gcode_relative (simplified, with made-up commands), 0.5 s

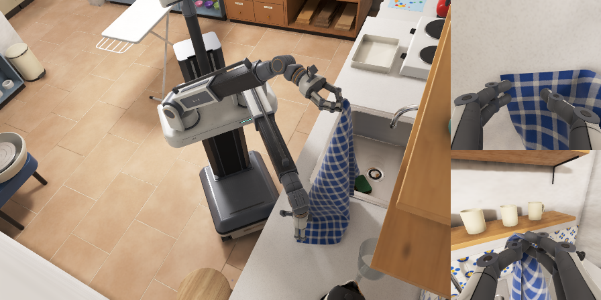R 647 317 1504, 92 38 -12, 38 -93 0, 0, tips 0 -3 144, 12 6 146, -12 5 146. L 754 149 944, 6 5 -100, -81 59 -2, 44, tips 0 31 145, 12 -30 147, -12 -30 146. Camera 1329 -107 2336, -62 4 -78, 28 94 -17

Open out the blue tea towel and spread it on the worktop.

T1 G91 G1 X0.0 Y0.0 Z0.0 A0.0 B0.0 C0.0 S0.5
T2 G91 G1 X0.2 Y-0.5 Z1.2 A0.0 B0.0 C0.0 S43.6
